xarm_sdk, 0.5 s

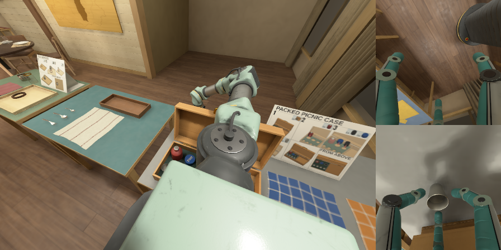R 231 -638 852, -6 13 -99, -78 61 13, 60, tips 0 -38 146, 33 19 146, -33 19 146. L 124 597 1196, 0 0 -100, 0 -100 0, 142, tips 0 82 147, 71 -41 147, -71 -41 147. Base. Head -67 46. Camera 56 -75 1481, 27 -64 -72, -92 -39 0
right.set_servo_cartesian([230.8, -637.9, 851.7, 172.8, 3.8, -128.6])
right.set_gripper_position(358)
right.move_thumb(0.0, -37.9, 146.3)
right.move_index(32.7, 19.0, 146.4)
right.move_middle(-32.9, 19.3, 146.5)
left.set_servo_cartesian([123.5, 596.9, 1196.4, 180.0, 0.1, 0.0])
left.set_gripper_position(850)
left.move_thumb(0.0, 82.0, 146.6)
left.move_index(71.1, -41.1, 146.5)
left.move_middle(-71.1, -41.0, 146.5)
base.move(0.0, 0.0, 0.0)
head.move(-66.8, 45.8)

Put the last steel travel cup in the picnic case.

right.set_servo_cartesian([230.5, -638.2, 844.6, 172.9, 3.8, -128.7])
right.set_gripper_position(306)
right.move_thumb(0.0, -33.9, 146.3)
right.move_index(29.2, 17.0, 146.4)
right.move_middle(-29.4, 16.8, 146.5)
left.set_servo_cartesian([123.0, 596.9, 1196.5, 179.9, 0.1, 0.0])
base.move(-0.1, 0.0, 0.0)
head.move(-66.7, 45.7)
